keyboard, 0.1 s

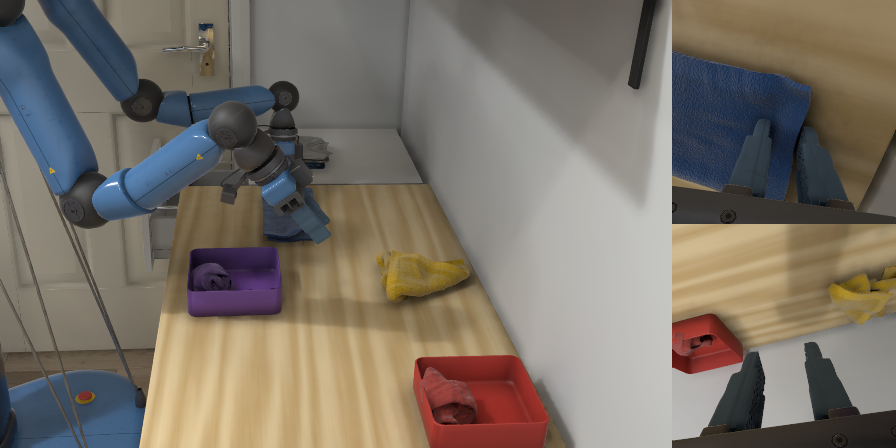R -6 596 1242, 62 78 7, -4 -5 100, 37. L -99 793 1842, 2 98 -22, -10 22 97, 26. Base. Camera 1590, 1 43 90, 100 -3 0

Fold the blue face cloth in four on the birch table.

L> s1 x10 B 0 0 -0.1
